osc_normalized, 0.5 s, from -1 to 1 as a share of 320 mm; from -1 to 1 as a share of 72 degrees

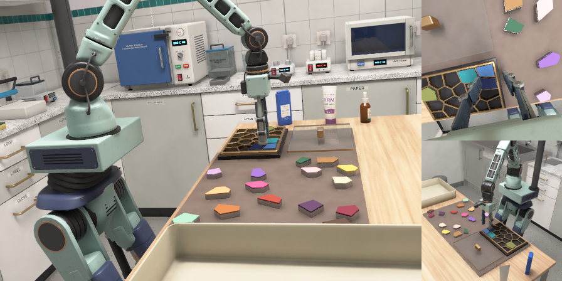R 466 208 82, 1 0 -100, 6 -100 0, 60. Base. Camera 683 -1064 447, -28 92 -27, 96 25 -12

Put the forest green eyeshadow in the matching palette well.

[0.282, -0.210, -0.017, 0.000, 0.004, -0.418, 0.14, 0.000, 0.000, 0.000]
